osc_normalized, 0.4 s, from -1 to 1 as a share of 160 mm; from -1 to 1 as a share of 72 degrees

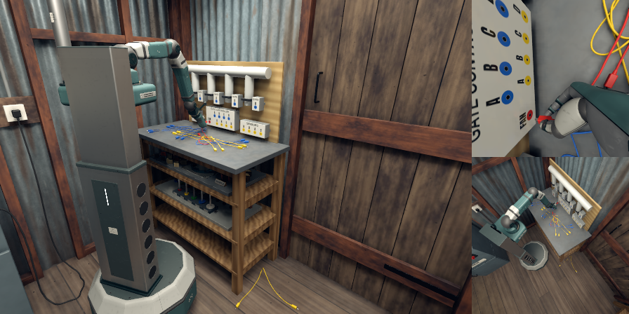R 735 -75 909, 95 18 -24, -17 -36 -92, 1, tips 15 35 124, 16 57 125, 7 45 63. Base. Camera -915 -795 1325, 90 27 -35, 29 -96 1

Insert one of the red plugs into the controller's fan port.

[0.023, -0.020, -0.004, 0.018, 0.014, -0.020, 1.00, 0.000, 0.000, 0.000, 0.000, 0.000, 0.000, 0.000, 0.000, 0.000, 0.000, 0.000, 0.000]
